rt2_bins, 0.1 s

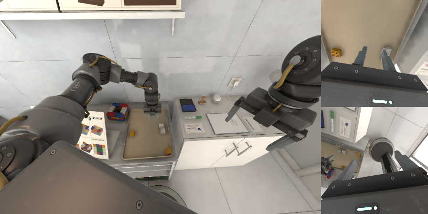R 381 -145 404, 0 0 -100, -51 -86 0, 110. L 525 256 91, 0 0 -100, 41 -91 0, 42. Base. Camera 124 31 687, 63 27 -73, 39 -92 0

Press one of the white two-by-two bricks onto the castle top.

0 128 128 128 128 128 128 0 129 114 121 128 128 130 157 128 128 128
